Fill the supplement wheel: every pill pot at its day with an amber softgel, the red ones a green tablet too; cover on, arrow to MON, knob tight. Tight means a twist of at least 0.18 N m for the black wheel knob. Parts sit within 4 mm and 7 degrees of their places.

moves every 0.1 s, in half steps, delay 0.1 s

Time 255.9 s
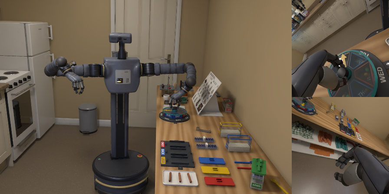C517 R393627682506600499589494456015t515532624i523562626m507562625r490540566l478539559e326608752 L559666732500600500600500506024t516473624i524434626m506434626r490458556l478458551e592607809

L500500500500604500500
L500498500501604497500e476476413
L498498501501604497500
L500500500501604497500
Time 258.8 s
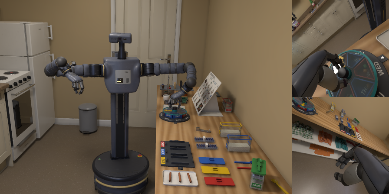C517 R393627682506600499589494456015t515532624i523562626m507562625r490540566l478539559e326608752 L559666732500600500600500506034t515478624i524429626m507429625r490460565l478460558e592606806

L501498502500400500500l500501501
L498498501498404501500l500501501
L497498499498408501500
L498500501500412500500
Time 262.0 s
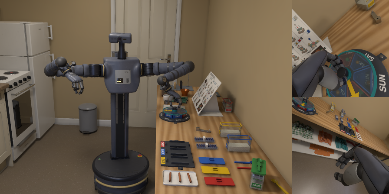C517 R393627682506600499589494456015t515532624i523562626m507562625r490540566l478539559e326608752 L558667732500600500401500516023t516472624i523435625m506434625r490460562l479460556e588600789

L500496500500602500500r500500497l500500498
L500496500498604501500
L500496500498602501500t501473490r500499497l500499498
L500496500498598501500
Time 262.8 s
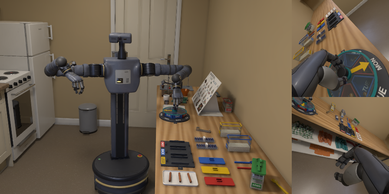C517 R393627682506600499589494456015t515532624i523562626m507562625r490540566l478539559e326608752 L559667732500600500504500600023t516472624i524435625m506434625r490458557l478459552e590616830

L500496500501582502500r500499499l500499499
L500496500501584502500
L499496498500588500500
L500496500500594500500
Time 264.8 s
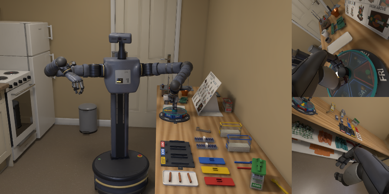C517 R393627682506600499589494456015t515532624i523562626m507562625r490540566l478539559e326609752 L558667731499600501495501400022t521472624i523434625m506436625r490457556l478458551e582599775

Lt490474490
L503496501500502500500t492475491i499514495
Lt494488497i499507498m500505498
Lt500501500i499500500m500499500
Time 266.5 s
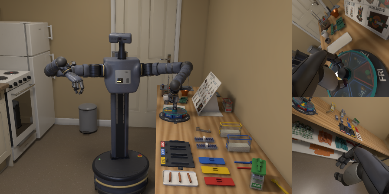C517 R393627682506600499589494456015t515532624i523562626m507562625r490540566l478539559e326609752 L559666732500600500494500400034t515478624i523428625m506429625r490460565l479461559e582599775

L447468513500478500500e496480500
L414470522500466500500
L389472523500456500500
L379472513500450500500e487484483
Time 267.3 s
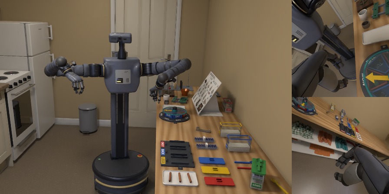C517 R393627682506600499589494456015t515532624i523562626m507562625r490540566l478539559e326608752 L522655733501600500545500411034t515478624i523428625m506429625r490460566l479461560e577592768

L424476405499448503500e452488445
L437478402498452501500e453496449
L453482415498462501500e463510458
L468488437498472501500e475518469
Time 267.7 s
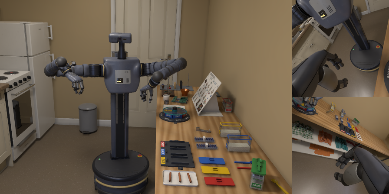C517 R393627682506600499589494456015t515532624i523562626m507562625r490540566l478539559e326608752 L505649714500600501575500434034t515478624i523428625m506429625r490460566l479461560e566589757

L481494462498484501500e485510484
hold
L499498498498498501500
hold
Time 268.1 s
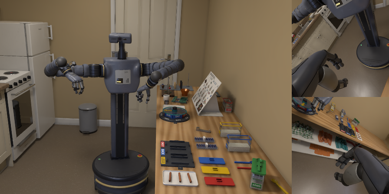C517 R393627682506600499589494456015t515532624i523562626m507562625r490540566l478539559e326609752 L500648705500600501583500444034t515478624i523428625m506429625r490460566l479461560e562591752

hold
hold
hold
L500500500
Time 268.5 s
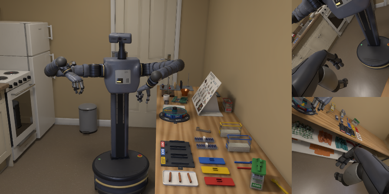C517 R393627682506600499589494456015t515532624i523562626m507562625r490540566l478539559e326609752 L500647705500600500583500445034t515478624i523428625m506429625r490460566l479461560e562591752

hold
hold
hold
hold
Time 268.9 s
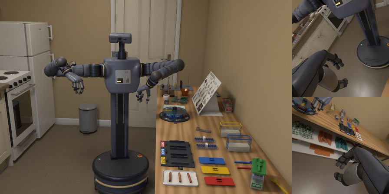C517 R393627682506600499589494456015t515532624i523562626m507562625r490540566l478539559e326609752 L500647705500600500583500445034t515478624i523428625m506429625r490460566l479461560e562591752

hold
hold
hold
hold
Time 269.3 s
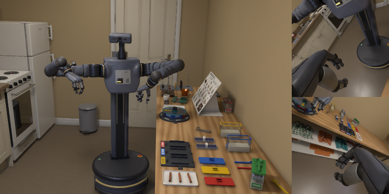C517 R393627682506600499589494456015t515532624i523562626m507562625r490540566l478539559e326609752 L500647705500600500583500445034t515478624i523428625m506429625r490460566l479461560e562591752

done
